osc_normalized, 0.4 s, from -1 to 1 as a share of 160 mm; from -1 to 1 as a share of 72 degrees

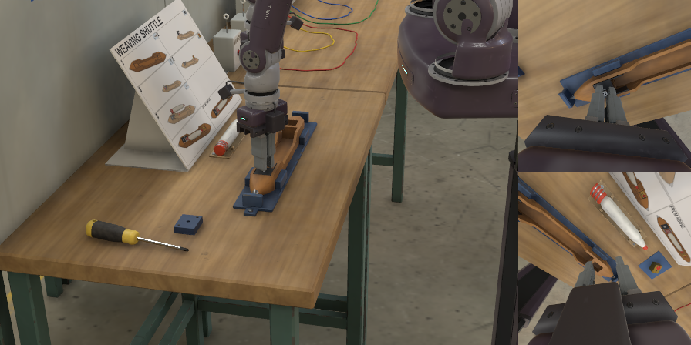R 426 -238 131, -1 0 -100, 67 -74 -1, 41. L 416 6 63, 0 0 -100, -70 -72 0, 10. Base. Camera 329 1565 793, 6 -90 -43, -100 -5 -3

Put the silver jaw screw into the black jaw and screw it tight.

[0.000, 0.000, 0.000, 0.000, 0.000, 0.000, 0.13, 0.002, -0.001, -0.032, 0.000, 0.000, 0.000, 1.00, 0.000, 0.000, 0.000]
